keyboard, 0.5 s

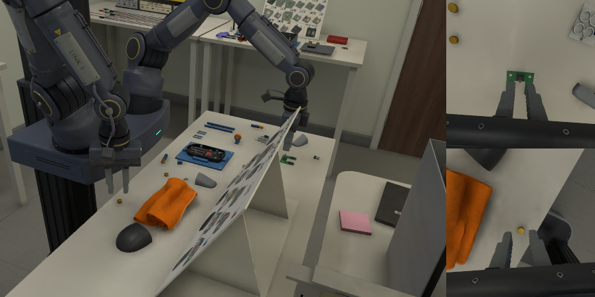R -212 565 773, 0 100 0, -99 0 -16, 24. L 238 562 1039, 0 100 0, 35 0 94, 15. Base. Camera 1413, 4 49 87, 100 -7 0

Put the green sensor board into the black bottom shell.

L> a1 f22
